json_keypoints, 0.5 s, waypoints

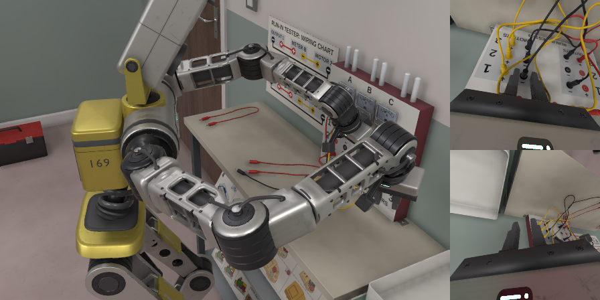R 522 -300 234, 29 37 -88, -79 61 0, 23. L 605 -20 172, 56 17 -81, -29 96 0, 23. Base. Camera 110 -972 798, 10 85 -52, 99 -13 -1
{"right": {"points": [487.6, -344.3, 339.6, 539.5, -313.2, 233.8, 505.2, -286.6, 233.6]}, "left": {"points": [538.4, -40.6, 269.4, 599.2, 0.2, 171.9, 611.7, -41.1, 172.0]}, "base": [0.0, 0.0, 0.000]}

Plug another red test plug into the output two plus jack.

{"right": {"points": [487.5, -344.3, 339.9, 539.5, -313.2, 234.0, 505.1, -286.6, 233.9]}, "left": {"points": [450.3, -49.4, 323.2, 515.6, -15.9, 225.9, 523.1, -58.4, 225.8]}}
